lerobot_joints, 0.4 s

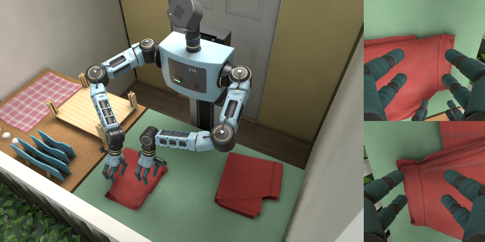R joints 83 35 -110 89 -115 57 66, 562 -155 83, 34 0 -94, -94 0 -34, 47, tips 19 -32 131, 19 32 131, -19 31 131, -19 -31 131. L joints 73 16 -91 90 -125 79 78, 510 3 123, 33 0 -95, 95 1 33, 48, tips 19 32 131, 19 -32 131, -19 -32 131, -19 32 131. Torso joints 745. Base. Camera 1015 568 1282, -55 -38 -74, -51 86 -6
{"right_j1.pos": 83.3, "right_j2.pos": 35.1, "right_j3.pos": -109.5, "right_j4.pos": 89.4, "right_j5.pos": -115.5, "right_j6.pos": 56.9, "right_j7.pos": 65.7, "right_grip.pos": 42, "right_thumb_x.pos": 18.6, "right_thumb_y.pos": -31.9, "right_thumb_z.pos": 130.6, "right_index_x.pos": 18.6, "right_index_y.pos": 31.5, "right_index_z.pos": 130.9, "right_middle_x.pos": -18.6, "right_middle_y.pos": 31.0, "right_middle_z.pos": 130.6, "right_ring_x.pos": -18.6, "right_ring_y.pos": -31.4, "right_ring_z.pos": 130.9, "left_j1.pos": 73.0, "left_j2.pos": 16.4, "left_j3.pos": -91.4, "left_j4.pos": 90.0, "left_j5.pos": -125.2, "left_j6.pos": 79.3, "left_j7.pos": 78.1, "left_grip.pos": 43, "left_thumb_x.pos": 18.6, "left_thumb_y.pos": 32.4, "left_thumb_z.pos": 131.3, "left_index_x.pos": 18.6, "left_index_y.pos": -31.8, "left_index_z.pos": 130.7, "left_middle_x.pos": -18.6, "left_middle_y.pos": -31.9, "left_middle_z.pos": 131.3, "left_ring_x.pos": -18.6, "left_ring_y.pos": 31.9, "left_ring_z.pos": 130.7, "t1.pos": 744.8, "forward.pos": 0.0, "left.pos": 0.0, "turn_left.pos": 0.0}

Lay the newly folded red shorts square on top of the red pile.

{"right_j1.pos": 85.2, "right_j2.pos": 48.7, "right_j3.pos": -113.1, "right_j4.pos": 111.0, "right_j5.pos": -119.7, "right_j6.pos": 61.1, "right_j7.pos": 72.7, "right_grip.pos": 43, "right_thumb_x.pos": 18.6, "right_thumb_y.pos": -32.5, "right_thumb_z.pos": 130.7, "right_index_x.pos": 18.6, "right_index_y.pos": 32.6, "right_index_z.pos": 131.0, "right_middle_x.pos": -18.6, "right_middle_y.pos": 32.1, "right_middle_z.pos": 130.8, "right_ring_x.pos": -18.6, "right_ring_y.pos": -32.5, "right_ring_z.pos": 131.1, "left_j1.pos": 69.6, "left_j2.pos": 15.0, "left_j3.pos": -93.3, "left_j4.pos": 95.8, "left_j5.pos": -126.1, "left_j6.pos": 82.1, "left_j7.pos": 85.1, "left_grip.pos": 43, "left_thumb_x.pos": 18.6, "left_thumb_y.pos": 32.4, "left_thumb_z.pos": 130.6, "left_index_x.pos": 18.6, "left_index_y.pos": -32.2, "left_index_z.pos": 130.7, "left_middle_x.pos": -18.6, "left_middle_y.pos": -32.2, "left_middle_z.pos": 130.6, "left_ring_x.pos": -18.6, "left_ring_y.pos": 32.4, "left_ring_z.pos": 130.7, "t1.pos": 744.6, "forward.pos": -0.1, "left.pos": 0.0, "turn_left.pos": 0.0}
